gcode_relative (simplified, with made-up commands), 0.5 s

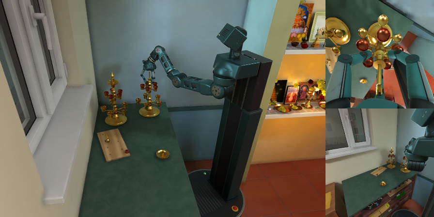R 287 -563 286, 0 0 -100, -91 41 0, 44, tips 0 -30 152, 26 15 152, -27 15 153. Base. Camera 948 925 1019, -40 -76 -51, -89 45 3

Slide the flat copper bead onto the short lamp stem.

G91 G1 X3.0 Y1.1 Z87.7 A0.0 B0.0 C0.0 S35.4
M100 (thumb) 0.0 2.5 0.0
M100 (index) -2.2 -0.9 0.7
M100 (middle) 2.2 -1.2 0.2
